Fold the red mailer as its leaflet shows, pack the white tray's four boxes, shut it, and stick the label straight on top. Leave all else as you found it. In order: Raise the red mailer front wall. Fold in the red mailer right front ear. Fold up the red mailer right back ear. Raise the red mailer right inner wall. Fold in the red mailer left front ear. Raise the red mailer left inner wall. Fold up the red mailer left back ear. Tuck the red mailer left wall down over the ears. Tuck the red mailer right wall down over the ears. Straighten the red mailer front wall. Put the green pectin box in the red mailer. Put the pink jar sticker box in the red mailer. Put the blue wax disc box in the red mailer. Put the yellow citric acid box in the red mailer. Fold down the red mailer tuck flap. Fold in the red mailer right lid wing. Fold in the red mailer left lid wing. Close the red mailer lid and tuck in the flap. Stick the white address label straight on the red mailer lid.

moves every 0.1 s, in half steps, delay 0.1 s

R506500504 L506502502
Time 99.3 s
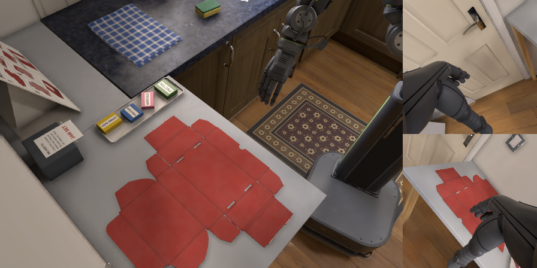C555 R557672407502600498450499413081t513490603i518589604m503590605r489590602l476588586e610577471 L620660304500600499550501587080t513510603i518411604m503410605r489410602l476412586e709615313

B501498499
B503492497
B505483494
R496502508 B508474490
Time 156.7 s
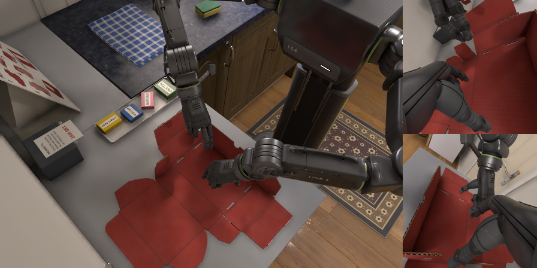C555 R502679376500600500540500408076t513496605i520585606m505585605r492534555l482533550e479625469 L517695348500600502598500480048t513502603i513420605m505463563r492466556l482467550e613648332

R508524494m500501500r500500501 L576460502518484498500t500490500i500508502m500500499r500500499
R516552486500504500500t500492498r500500501 L590466506520476498500t499499499i499499500r500501500e588482488
R522576478500506500500e505524460 L594480510520468496500t498501499i499499498r500501500
R525592474500506500500e507530452 L592494516518462496500t499504499i500498497r500500501
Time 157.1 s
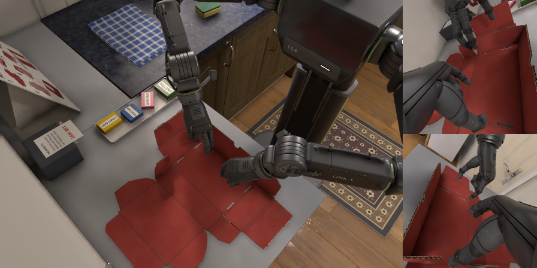C555 R504686374500600500538500407080t513493604i520585605m505586605r492534556l482533550e479627466 L530689349500599512600501492042t512498602i512423603m505463562r492467556l482467550e627645330

R523594474500506500500e507534456 L588502518518460496500t500502499r500499500
R516582482e507530464 L586506520518458496500
R512566490498504500500e507526470 L586508520518458496500
R508552496e504526480 L586508522518458496500
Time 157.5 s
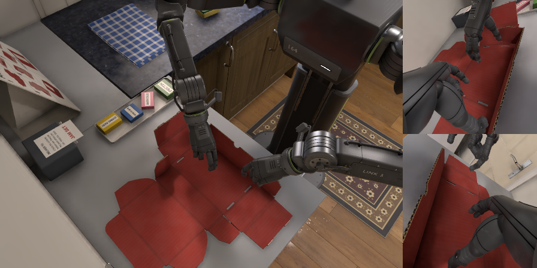C555 R507701370500600501535500406080t513493604i520586605m505586605r492534556l482533550e480632459 L544690352498598521599499517045t512500601i513422602m505463562r492466556l482467550e642644331

R504544498 L586508522518460498500
R504542500 L586508522516460498500
R502536500 L584512520516460496500
R502524502 L574532515514464496500
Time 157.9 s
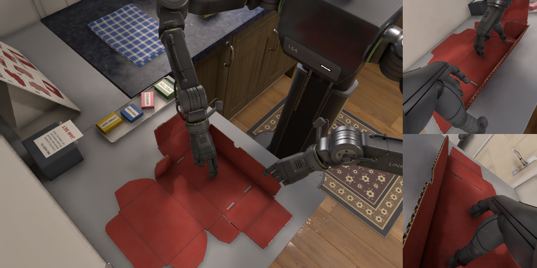C555 R507707369501600499535499406080t513493604i520586605m505585605r492534556l482533550e481636457 L559691355492595530592495540045t512500601i513422602m505463562r492466556l482467550e658644335

L558556511512470496500
L534570505508482498500
Rm501500501 L514570500
L498546492
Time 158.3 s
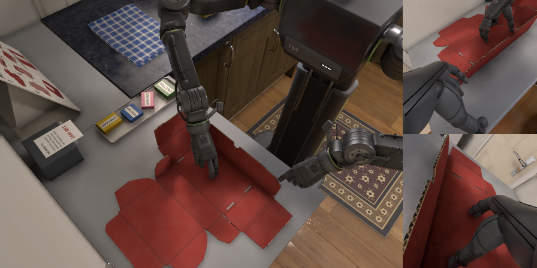C555 R508708369500600498534498406081t512492604i520586605m505585604r492534556l482533550e481636457 L566701356489594534586492551045t512500601i513422602m505463562r492466556l482467550e664646338

Rt501502501m501501502 L488520486
L478494478
L469482469
L455482463500498500500i500499500
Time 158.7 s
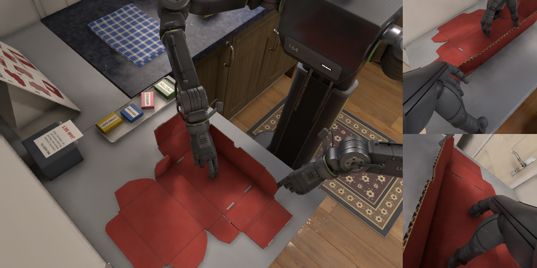C555 R507708369500600498534498406080t513493604i520586605m505585605r492534556l482533550e481636458 L564703353489594534586491551044t512500601i513422602m505463562r492466556l482467550e662647337

L443488459
Rm500501502 L433494469
L428496481500500500500
Rm500502502 L428496499e428510481
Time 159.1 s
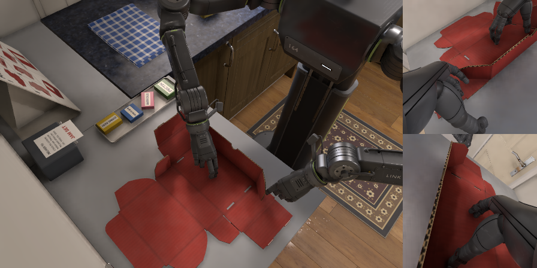C555 R507707369500600497534497406080t513492604i520586605m505585605r492534556l482533550e481636458 L553701348489593534585491551045t512500601i513422602m505463562r492466556l482467550e652649334

L432498513e432506483
Rt500502500m500502502 L439498529i500498499
Rt500502501 L449500537t500498499i500501497
L461500539t500496500i500503500
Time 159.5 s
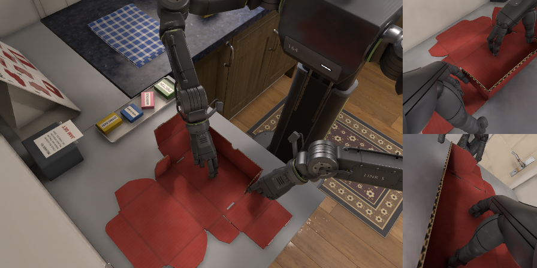C555 R507707369500600497534497406080t513493604i520586605m505585605r492534556l482533550e480636458 L543701351489593534585491552044t512500601i512422601m505463562r492466556l482467550e641650332

L471504535t501486499i501513500m500500498r500500498l500500499
L479506530t502475496i502524497m500500497l500500498
L483510526t503472493i503528493r500500497
L486510520t503474492i503524491m500500497l501500498
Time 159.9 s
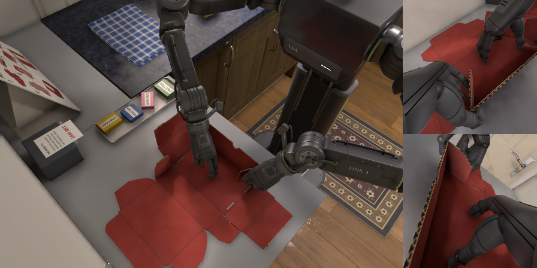C555 R507707369500600497534497406080t513493604i520586605m505585605r492534556l482533550e480637458 L539702357489594534585491552012t513479598i514445598m505463559r492466553l482467548e635652332

Rm500502501 L488510518t503481494i502515495r500500498l501499498
L490508516t502491497i501506499m500500497r500500498
Rm500503501 L490506516t501487494i503513492l500500499
Rt501503500 L490506516t501495498i501506497m500500501r499500500
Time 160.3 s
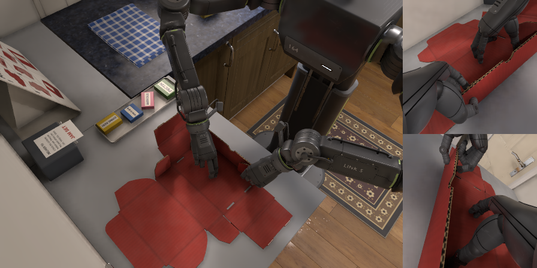C555 R508707369500600497534497406080t512492604i520586605m505585605r492534556l482533550e480637458 L537703359489594534585491552000t513471596i515454595m506463556r492466551l482466546e633654332

L490506516t501500500i500499499r500500501l500501501
L490504516t502500500i500498500
Rt501504501 L492504512
L494502508t502500499i500498500
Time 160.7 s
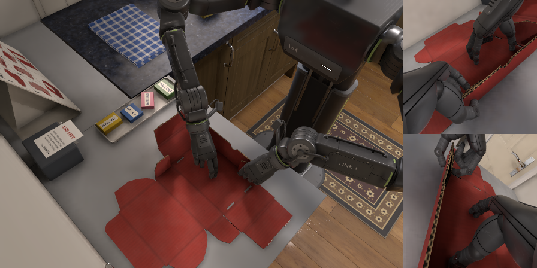C555 R507707369500600497534497406080t513493604i520586605m505586605r492534556l482533550e480637458 L536704361489593534585491552003t513473597i515453595m506463558r492466552l482467547e632654332

Rt501504501m500503501 L496502506t501502499i499497500
Lt502505496i499492498m500500502r500500501l500500501
L496500504t501498495i500497498r500500502
L496500502t501500494i500495497l500500501
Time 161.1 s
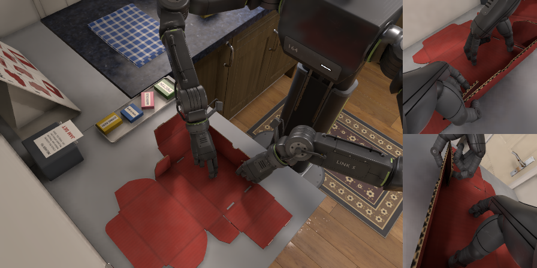C555 R507707369500600498534498406080t513493604i520586605m505586605r492534556l482533550e480636458 L535704362489593534585491552009t515477593i514446593m506463559r492466553l482467548e631655332

L496500502t500501495i499493497m500500503r500500502l500500502
Lt500502495i499493497
Lt500500497i500498499
Lt499502500i500501501r500500501
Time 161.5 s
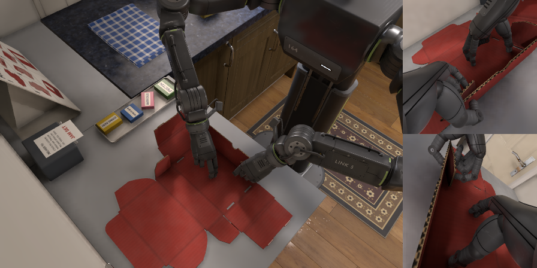C555 R507707369500600498534498406080t513494604i520586605m505586605r492534556l482533550e480636458 L535704363489593534585491552014t515478588i514440590m506463562r492466555l482467550e630655332

L500500498t499502502i500503502
Rm500502501 Li500504501
Lt499499501i500501500
Rt500504500 L500502498t500491497i501508496m500500499r500500498l500500499
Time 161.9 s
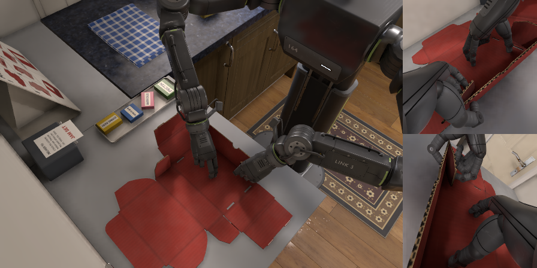C555 R507707369500600498534498406080t513493604i520586605m506586605r492534556l482533550e480636458 L535704363489593534585491552014t514480590i514443592m506463562r492466556l482467550e630655332

Lt501483494i503514493m500500497l501500498
Lt502484494i503513493r500500497
L498500492t501492498i501505499m500500497l501499498
L498500486t501495498i500503500l500500499
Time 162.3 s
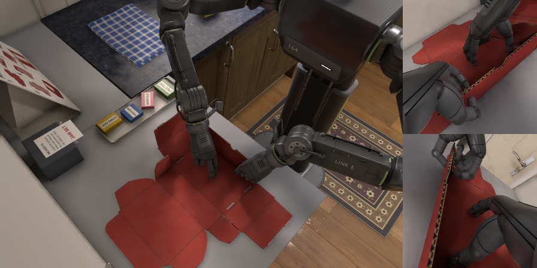C555 R507707369500600498534498406080t513494604i520586605m505587605r492534556l482533550e480636458 L535704363489594534585491552002t515472588i516451588m506463560r492466553l482467548e630655332

L498498482t500498500i500501500m500501500r500500501
L502500482t499499499i500501499m500500501l500501501
Rm500500502 L504500482t498500499i500499499l500500501
L506500480t499496498i500502499
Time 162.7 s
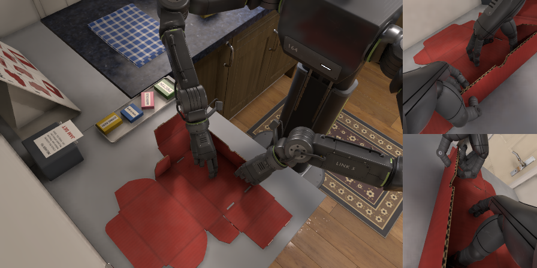C555 R507707369500600498534498406079t513494604i520586605m505587605r492534556l482533550e481636458 L535704360489594534585491552003t516473589i516452588m506463559r492466554l482468548e631655332

L506500478t499497499i500501500
Rm500499501 L508500476t498498499i500499500
Rm500498501 L510500476t497504499i499493500m500501501
L513500474i499495501
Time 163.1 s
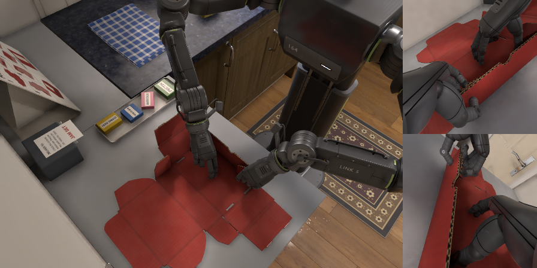C555 R507707369500600498534498406079t513495604i520586605m505588605r492534556l482533550e481636457 L536704357489594534585491552006t516475590i516450588m506463560r492466554l482467548e633654332

Rm500497501 L515498474t496504499i499492502m500501502
Rm501497501 L519498474t496509500i498486502r500500501l500500501
L523498470t496514502i498480501m500500501
Rm501496501 L527498469t498512501i498488501r500500501l500500501
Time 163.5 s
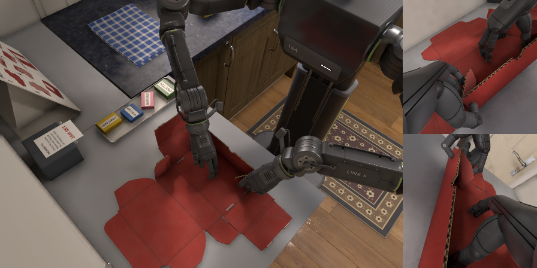C555 R507707369500600498534498406079t513495604i520586605m505588605r492534556l482533550e481636457 L539703353489594534585491552024t512486590i514434590m506464561r492466554l482467549e637653332

L523500474t499508501i499497501m500499501r500500501e524486500
Lt502502501
Rm501495502 Lt502499500
Rt499503501
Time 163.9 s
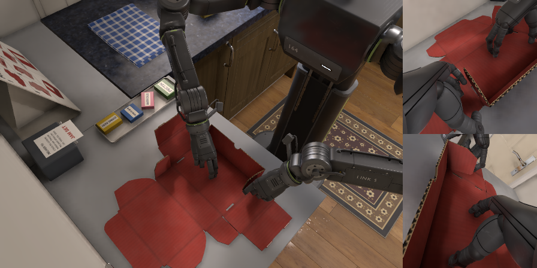C555 R507707369500600498534498406079t513494604i520586605m505587605r492534556l482533550e481636457 L542703349489593534585491552033t512493591i513430591m506463562r492466555l482467549e640651332

hold
Rm501495502
hold
Rm502495501
L496502502
Rt498504500
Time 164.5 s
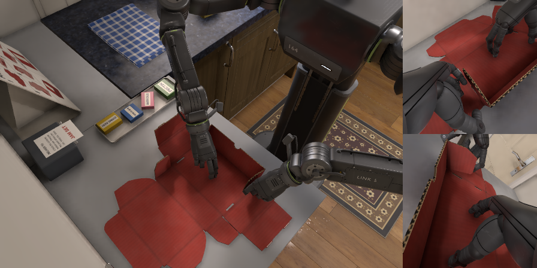C555 R507707369500600498534498406080t513494604i520586605m505586605r492534556l482533550e481636457 L542703349489593534585491552032t513491591i513431591m506463562r492466555l482467549e640651332

Rt498504500m502495502
hold
Rm502494502
hold
Rm502493502
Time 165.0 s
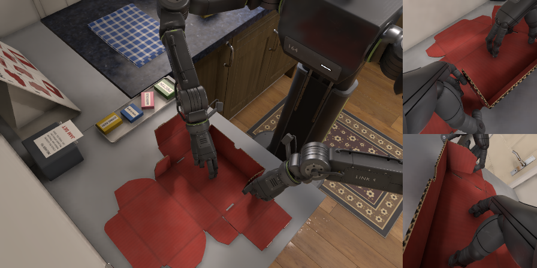C555 R507707369500600498534498406079t513494604i520586605m505587605r492534556l482533550e481636457 L541704349489593534585491552032t513491591i513431591m506463562r492466555l482467549e640651332

L500498496498504500500t500496499i500504500
Rm502492502 L502496490496512502500t500494500i501506499m500500499
Rt497503500 L504496480492524502500t500499500i500501500m499500500
L505494472488534502500t500497500i500503500
L507492466486540502500t500500499i500500501
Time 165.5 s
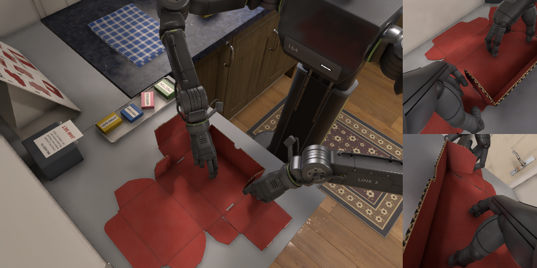C555 R507707369500600498534498406079t513494604i520586605m505587605r492534556l482533550e481636457 L542703347492595531591494542026t513487591i513434591m505463562r492466555l482467549e640650332

Rm502491502 L507490464484544504500
L507492464484544504500t500501500i500499500m501500500
L507492464484546504500
L509492464486546504500
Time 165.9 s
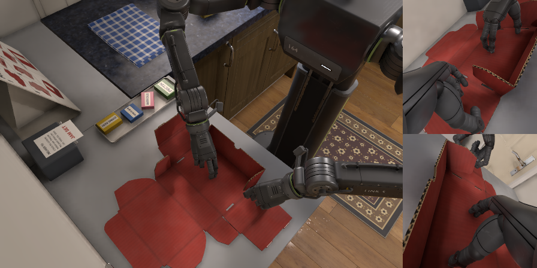C555 R507707369500600498534498406080t513494604i520586605m505587605r492534556l482533550e481636457 L543702340497597524598498518026t513487590i513435592m505463562r492466555l482467549e641648331

Rm502491502 L511494464486546504500
L511498466488546506500
Rm502490502 L511500466488546508500
Rt496504500 L513502466488546510500
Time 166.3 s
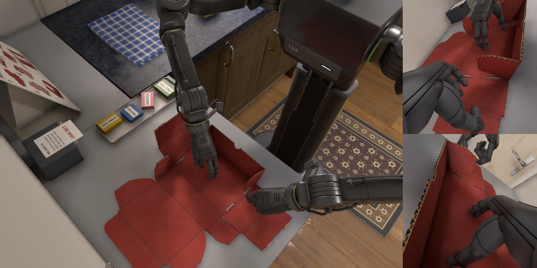C555 R507707369500600498534498406080t513494604i520586605m505587605r492534556l482533550e481636458 L545701334500599517600502491026t513487591i513435591m506463562r492466555l482467549e641649331

L513504466490546510500
L515508468490546510500
L515508470492546512500
L517510470492546512500
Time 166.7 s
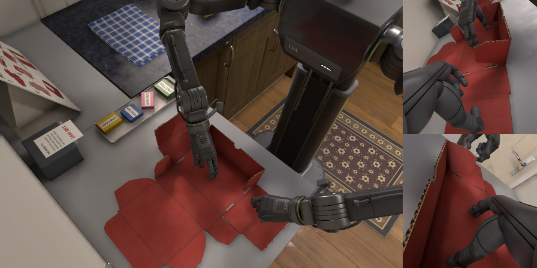C555 R507707369500600498534498406079t513494604i520586605m505587605r492534556l482533550e481636458 L547702329498599512594506467026t513487591i513435591m506463562r492466555l482467549e640650332

Rm502489502 L517512470494546512500e482510500
L517516470494546512500
L515520472494544512500
L512530478496536510500
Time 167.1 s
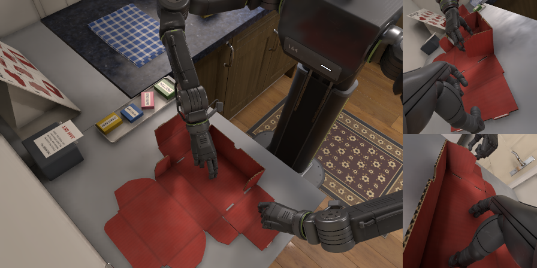C555 R507707369500600498534498406079t513494603i520586605m505586605r492534556l482533550e481636458 L550705323493599509579511440026t513487591i513435591m506463562r492466555l482467549e637653332

L506540486496522506500
L502542496498510502500
L498528500
L496512504
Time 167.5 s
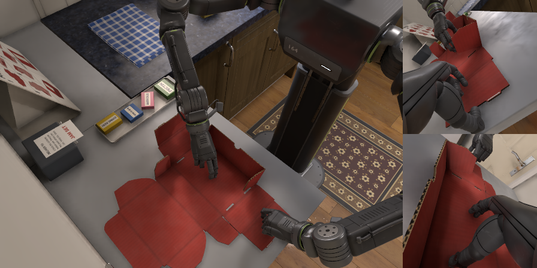C555 R507707369500600498534498406079t513494603i520586605m505586605r492534556l482533550e480636458 L551711321491599509573513433026t513487590i513435591m506463562r492466555l482467549e634657333

L494504508
Rm502489502 L490504510
L490504512t500499500
L490504510
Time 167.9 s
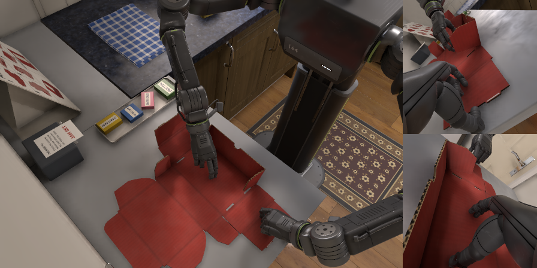C555 R507707369500600498534498406079t513494603i520586605m505586605r492534556l482533550e481636458 L550711322491599508573512433026t513488591i513435591m506463562r492466555l482467549e634657332

L494502508
L494500508
L494496508t501498500
Rm502490501 L494490506
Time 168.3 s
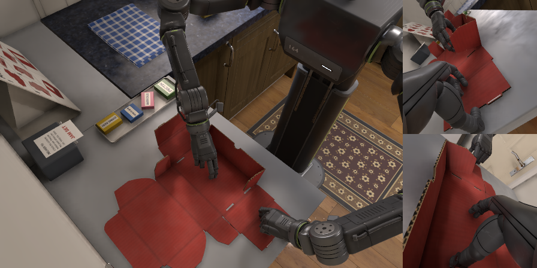C555 R508707368500600497534497406079t512494603i520586605m505585605r492534556l482533550e480636458 L550710322491599508573512433027t513489591i513435591m506463562r492466555l482467549e634657332

L494486506
Rt499504500 L494482508
Rt499504501 L494480508t500496499
L492482510t500495498
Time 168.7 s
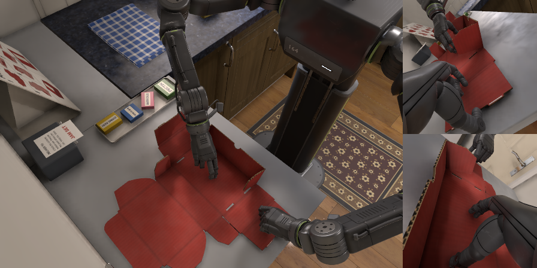C555 R508707368500600498534498406079t512494603i520586605m505585605r492534556l482533550e481636458 L549708323491599509573512433028t514490592i513435591m506463562r492466555l482467549e634656332

L492482510
Rm502491502 L492484510
Rt500505501m502492502 L490484512t500495497
Rm503493502 L490486512t500494497
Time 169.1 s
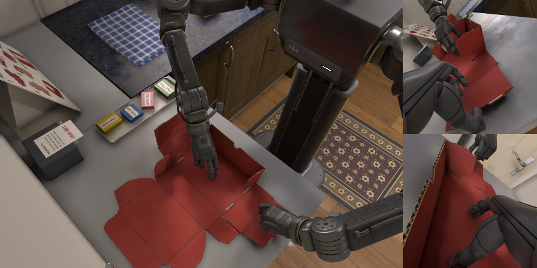C555 R507707368500600497534498406079t511493603i520586605m505584605r492534556l482533550e480636458 L549706323491599509573512433027t514489591i513435591m506463562r492466555l482467549e634655332

L488486512
Rm502495502 L488486512t499496498
L492488508t500502501
Rt500503500 L494488508t500503502
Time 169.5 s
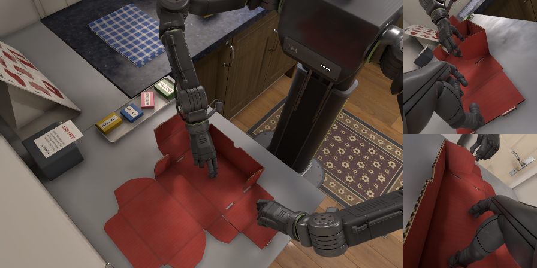C555 R507707369500600498534498406078t512494604i520586605m506584605r492534556l482533550e480636458 L547703325491599509573512433022t514484589i513435591m506463562r492466555l482467549e633654332

Rm502495502 L494488508t499503502
L494490508
Rt501503501
Rm501495502 L498496502
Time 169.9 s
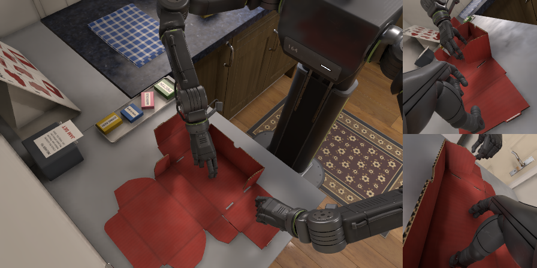C555 R507707369500600497534498406078t512495604i520586605m506584605r492534556l482533550e480636458 L546702326491599509573512433025t513487591i513435591m506463562r492466555l482467549e633654332

hold
Rm501496502
Rm501497502
Rt502503500 L500502500
Rm501498501 L508506494
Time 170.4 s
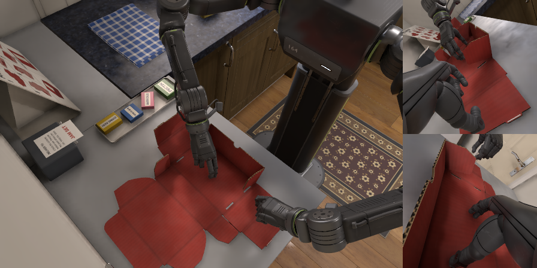C555 R507707369500600497534497406078t512494604i520586605m506584606r492534556l482533550e480636458 L546701326491599509573512433025t513487591i513435591m506463562r492466555l482467549e633654332

L516512486e506498500
L524524480e508500500
Rm501498502 L526536479
L520546484
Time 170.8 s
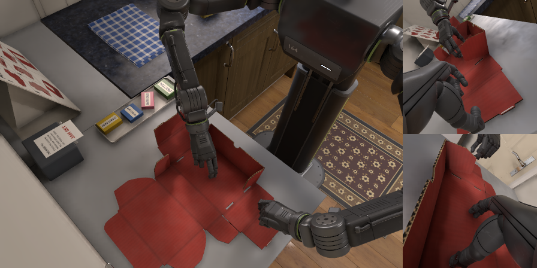C555 R507707369500600498534498406078t512495604i520586605m505585605r492534556l482533550e481636458 L549705323491599509573512433025t513487591i513435591m506463562r492466555l482467549e635654332

Rt503502501 L510546490
Rm501499502 L502534498
Rm501499501 L498518502
L496506506
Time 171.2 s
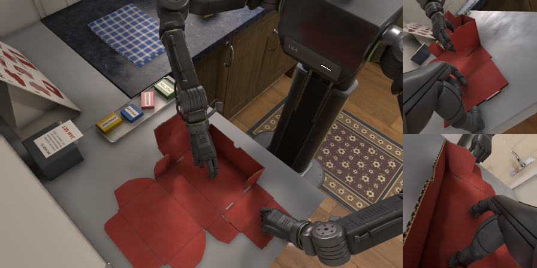C555 R507707369500600497534497406078t512495604i520586605m505584606r492534556l482533550e480636458 L551711322491599509573512433025t513487590i513435591m506463562r492466555l482467549e634656332

Rm501500501 L492504510
L490502512
Rt504502500m501501501 L490502512
L492502508
